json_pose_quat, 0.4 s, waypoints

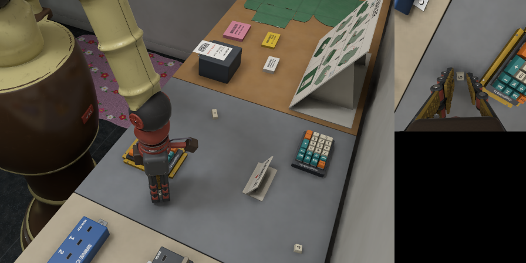R 487 -175 25, -1 0 -100, -40 92 0, 27. Base. Camera 708 -622 779, -18 65 -74, 96 27 0
{"arm": {"position": [0.487, -0.175, 0.025], "rotation": [0.004, 0.205, -0.979, -0.001], "gripper": 0.027}, "base": [0.000, 0.000, 0.000]}

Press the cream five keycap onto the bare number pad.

{"arm": {"rotation": [0.003, 0.205, -0.979, -0.001], "gripper": 0.010}}
